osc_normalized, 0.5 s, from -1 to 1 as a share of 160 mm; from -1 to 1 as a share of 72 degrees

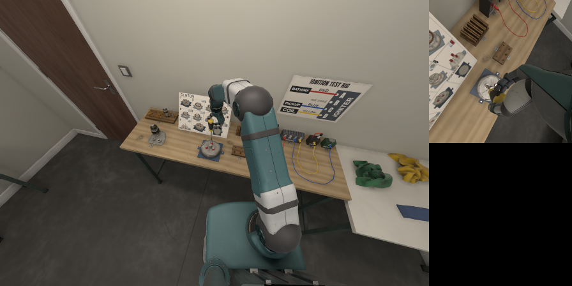R 638 200 277, 24 55 -80, -31 -73 -60, 33, tips 15 21 124, 24 63 124, 7 74 125. Base. Head 1 54. Camera 13 174 925, 59 1 -81, 2 -100 0

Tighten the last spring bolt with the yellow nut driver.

[-0.008, 0.004, -0.003, -0.001, 0.000, -0.475, 0.63, 0.000, 0.000, 0.000, 0.000, 0.000, 0.000, 0.000, 0.000, 0.000, 0.000, 0.000, 0.000, 0.000, 0.000]
